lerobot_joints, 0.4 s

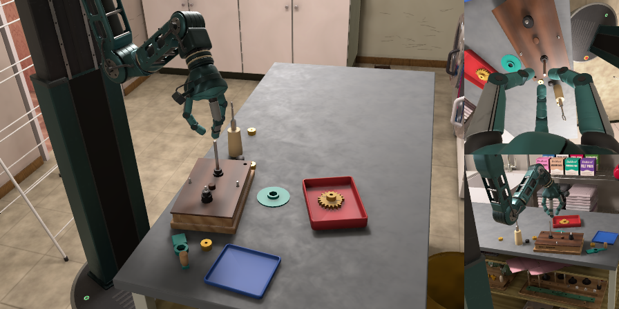R joints -9 5 121 -19 -89 -154, 441 22 192, 2 2 -100, -92 38 -1, 27, tips 0 -23 152, 19 11 152, -19 11 152. Torso joints 821. Base. Camera 1213 -666 747, -61 59 -52, 73 68 -7
{"j1.pos": -9.0, "j2.pos": 4.5, "j3.pos": 121.1, "j4.pos": -19.1, "j5.pos": -88.9, "j6.pos": -154.0, "grip.pos": 18, "thumb_x.pos": 0.0, "thumb_y.pos": -23.0, "thumb_z.pos": 152.3, "index_x.pos": 18.7, "index_y.pos": 10.8, "index_z.pos": 151.8, "middle_x.pos": -18.5, "middle_y.pos": 10.7, "middle_z.pos": 151.7, "t1.pos": 821.0, "forward.pos": 0.0, "left.pos": 0.0, "turn_left.pos": 0.0}

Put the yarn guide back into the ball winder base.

{"j1.pos": -28.5, "j2.pos": 2.5, "j3.pos": 126.2, "j4.pos": -27.9, "j5.pos": -97.2, "j6.pos": -144.8, "grip.pos": 21, "thumb_x.pos": 0.0, "thumb_y.pos": -23.8, "thumb_z.pos": 152.6, "index_x.pos": 20.3, "index_y.pos": 11.6, "index_z.pos": 152.3, "middle_x.pos": -20.2, "middle_y.pos": 11.5, "middle_z.pos": 152.2, "t1.pos": 821.0, "forward.pos": 0.2, "left.pos": 0.0, "turn_left.pos": 0.0}
